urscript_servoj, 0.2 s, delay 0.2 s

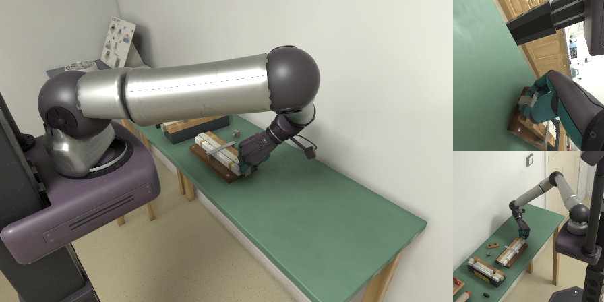R joints 43 84 54 81 146 -81 8, 455 6 40, 3 49 -87, -100 6 0, 7, tips 18 32 124, 16 62 125, 7 45 63, -10 43 56, -22 41 51. Torso joints 832. Base. Camera -28 -531 594, 50 66 -56, 78 -63 -5
servoj([0.7538, 1.4646, 0.9476, 1.4115, 2.5470, -1.4072, 0.1446])
rq_move(237)
set_thumb([0.018, 0.032, 0.124])
set_index([0.016, 0.062, 0.125])
set_middle([0.007, 0.045, 0.063])
set_ring([-0.010, 0.043, 0.056])
set_little([-0.022, 0.041, 0.051])
set_torso([0.832])
set_base([0.000, 0.000, 0.0000])

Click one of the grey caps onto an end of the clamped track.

servoj([0.7550, 1.4673, 0.9490, 1.4096, 2.5498, -1.4093, 0.1381])
rq_move(255)
set_thumb([0.020, 0.065, 0.109])
set_index([0.022, 0.029, 0.108])
set_middle([0.007, 0.045, 0.062])
set_ring([-0.010, 0.044, 0.056])
set_little([-0.022, 0.041, 0.052])
set_base([0.000, 0.000, 0.0011])
